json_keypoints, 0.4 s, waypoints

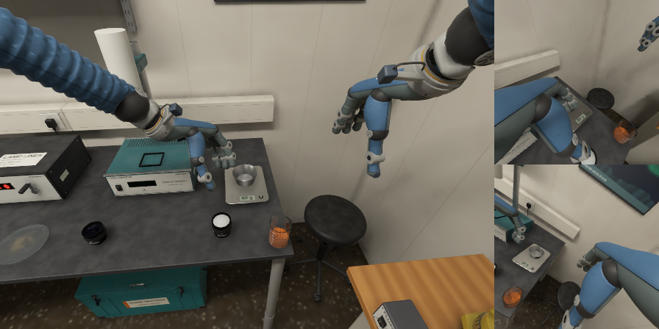R 569 -331 365, 0 0 -100, 100 0 0, 154, tips 26 -17 196, 37 167 199, 7 168 200, -22 168 194. L 668 23 219, -32 -37 -87, -88 46 12, 105, tips 27 -9 198, 37 -140 200, 7 -141 200, -22 -142 194. Camera 107 -8 702, 77 -8 -63, -10 -100 0
{"right": {"points": [569.5, -331.3, 485.3, 482.5, -331.1, 365.4, 656.1, -331.0, 365.3], "thumb": [26.3, -17.3, 196.4], "index": [37.1, 167.0, 198.5], "middle": [7.0, 167.8, 199.6], "ring": [-22.1, 168.4, 193.7]}, "left": {"points": [706.3, 68.0, 324.2, 613.3, 51.7, 227.2, 723.6, -5.3, 211.7], "thumb": [26.6, -9.5, 198.1], "index": [36.9, -140.3, 199.9], "middle": [7.2, -140.7, 199.5], "ring": [-21.9, -141.6, 193.6]}}

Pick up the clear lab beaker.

{"right": {"points": [569.5, -331.6, 485.1, 482.6, -331.5, 365.2, 656.2, -331.4, 365.0]}, "left": {"points": [694.1, -26.5, 226.6, 579.7, -42.8, 155.8, 662.9, -137.1, 154.8], "thumb": [26.8, -8.7, 198.1], "index": [36.9, -140.7, 199.9], "middle": [7.2, -140.5, 199.5], "ring": [-22.0, -141.4, 193.6]}}
